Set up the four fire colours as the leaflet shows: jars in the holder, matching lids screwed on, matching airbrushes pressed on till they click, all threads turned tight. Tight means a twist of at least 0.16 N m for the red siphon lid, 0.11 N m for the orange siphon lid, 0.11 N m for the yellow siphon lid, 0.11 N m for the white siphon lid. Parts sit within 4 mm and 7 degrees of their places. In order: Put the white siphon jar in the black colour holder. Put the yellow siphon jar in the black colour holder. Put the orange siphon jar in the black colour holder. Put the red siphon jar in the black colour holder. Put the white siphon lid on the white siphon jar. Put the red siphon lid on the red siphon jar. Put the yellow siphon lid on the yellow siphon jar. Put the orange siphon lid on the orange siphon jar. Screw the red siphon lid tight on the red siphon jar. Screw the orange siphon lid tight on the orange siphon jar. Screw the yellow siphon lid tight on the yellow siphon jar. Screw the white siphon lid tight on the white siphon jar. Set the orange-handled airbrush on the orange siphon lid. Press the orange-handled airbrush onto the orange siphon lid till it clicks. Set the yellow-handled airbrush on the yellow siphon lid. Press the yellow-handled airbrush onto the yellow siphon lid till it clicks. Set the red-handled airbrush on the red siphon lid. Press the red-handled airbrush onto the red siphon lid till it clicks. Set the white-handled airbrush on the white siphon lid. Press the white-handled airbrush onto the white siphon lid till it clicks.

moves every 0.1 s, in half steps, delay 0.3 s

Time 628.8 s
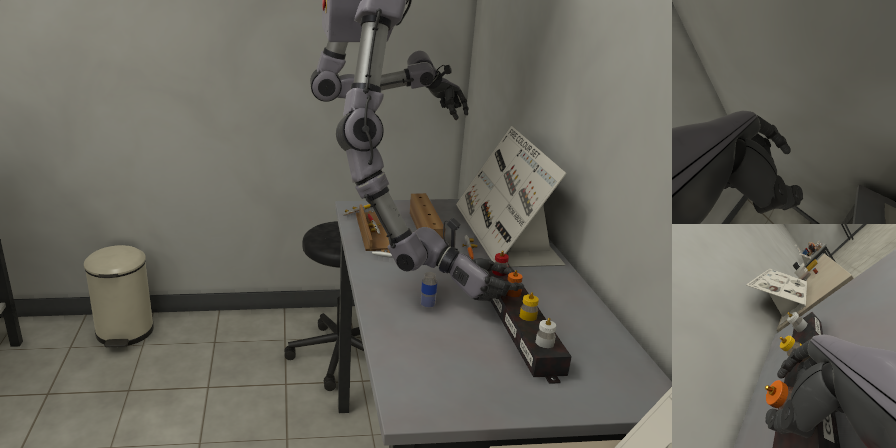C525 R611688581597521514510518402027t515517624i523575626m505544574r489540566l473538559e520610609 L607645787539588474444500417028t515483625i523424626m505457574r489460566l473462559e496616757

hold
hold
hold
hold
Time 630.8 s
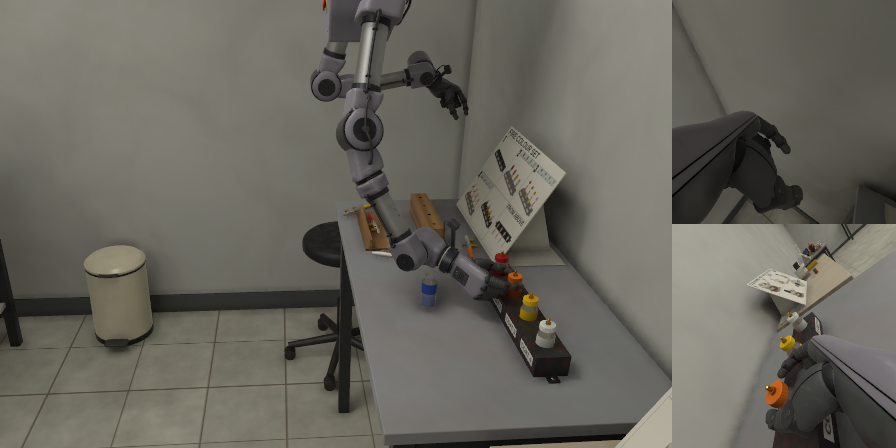C525 R611688581597521514510518402027t515517624i523575626m505544574r489540566l473538559e520610609 L607645787539588474444500417028t515483625i523424626m505457574r489460566l473462559e496616757

hold
hold
hold
hold
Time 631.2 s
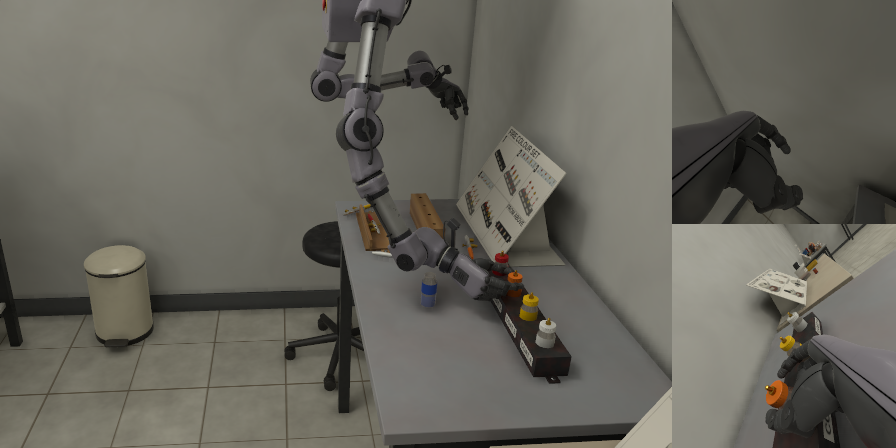C525 R611688581597521514510518402027t515517624i523575626m505544574r489540566l473538559e520610609 L607645787539588474444500417028t515483625i523424626m505457574r489460566l473462559e496616757

hold
hold
hold
R487486500
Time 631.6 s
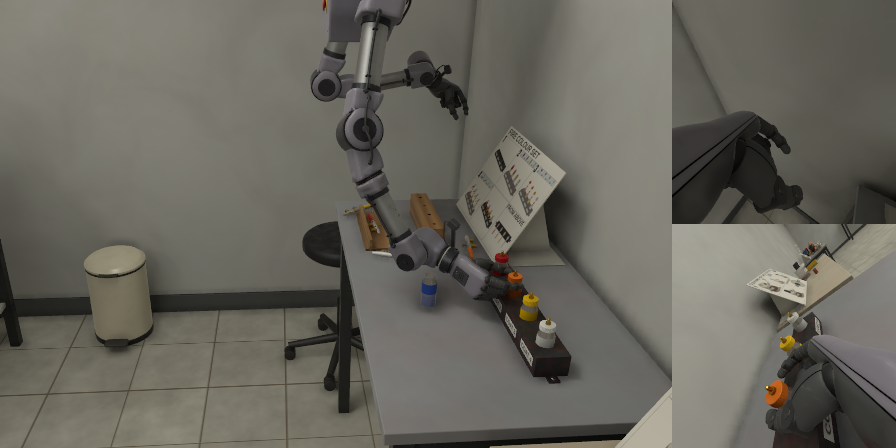C525 R611688581597521514510518402027t515517624i523575626m505544574r489540566l473538559e520610609 L607645787539588474444500417028t515483625i523424626m505457574r489460566l473462559e496616757

R474472497
R464458494
R469450495
R481454497
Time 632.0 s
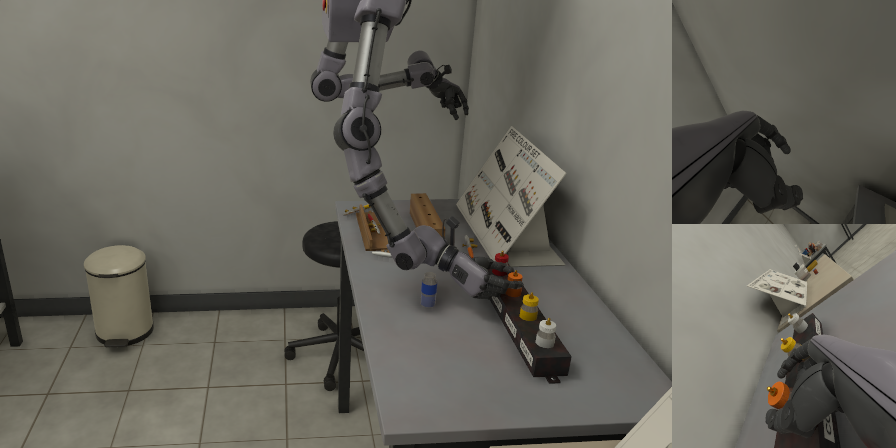C525 R608685581597521514510518402027t515517624i523575626m505544574r489540566l473538559e516608607 L607645787539588474444500417028t515483625i523424626m505457574r489460566l473462559e496616757

R494462499
R500476500
hold
hold
